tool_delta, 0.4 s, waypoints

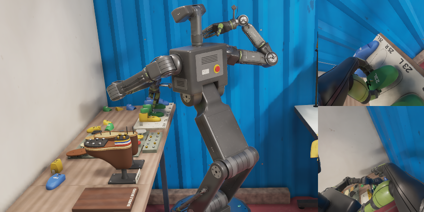R 287 209 2119, -66 40 -63, -71 -8 69, 96, tips 15 -12 123, 21 106 124, 4 106 125, -13 107 122, -28 104 102. L -88 636 2178, -26 96 4, -15 -1 -99, 41, tips 15 -18 124, 24 -75 125, 7 -73 125, -10 -43 55, -22 -41 51. Base. Camera 694, -3 29 96, 100 9 0

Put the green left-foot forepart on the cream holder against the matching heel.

R500500500t500500500 L494499506501502499485t503465489i498520495m499517495r500501500l501501501 B500500500
